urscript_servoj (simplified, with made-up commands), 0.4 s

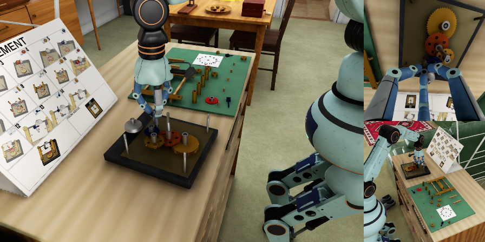R joints -29 33 86 -4 53 -35, 483 271 103, 1 2 -100, 41 91 2, 15, tips 0 -14 146, 13 9 147, -15 6 146. Torso joints 268. Base. Camera 240 786 500, 25 -75 -61, -95 -31 -1
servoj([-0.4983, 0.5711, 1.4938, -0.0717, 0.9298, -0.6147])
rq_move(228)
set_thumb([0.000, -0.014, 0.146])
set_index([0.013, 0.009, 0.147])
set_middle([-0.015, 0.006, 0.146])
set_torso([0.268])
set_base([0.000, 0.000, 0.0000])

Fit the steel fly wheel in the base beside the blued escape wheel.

servoj([-0.4952, 0.6112, 1.5142, -0.0749, 0.8688, -0.6124])
rq_move(255)
set_thumb([0.000, -0.008, 0.143])
set_index([0.003, 0.002, 0.141])
set_middle([-0.003, 0.002, 0.140])
